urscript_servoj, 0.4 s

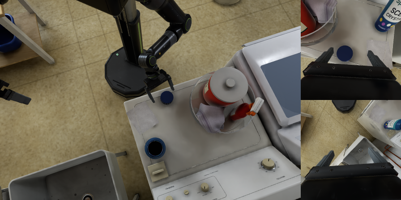R joints 117 -9 7 26 -115 34, 608 90 543, 0 0 -100, 0 100 0, 110. L joints -25 25 132 -14 -88 66, 304 450 101, 34 57 -75, 86 -51 0, 110. Torso joints 917. Camera 565 524 1049, -21 -12 -97, -44 90 -2
servoj([2.0448, -0.1499, 0.1237, 0.4548, -1.9986, 0.5884]) # right
rq_move(0) # right
servoj([-0.4287, 0.4380, 2.2973, -0.2436, -1.5370, 1.1514]) # left
rq_move(0) # left
set_torso([0.917])

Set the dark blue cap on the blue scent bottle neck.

servoj([-0.4426, 0.4017, 2.2878, -0.2383, -1.6183, 1.2546]) # left
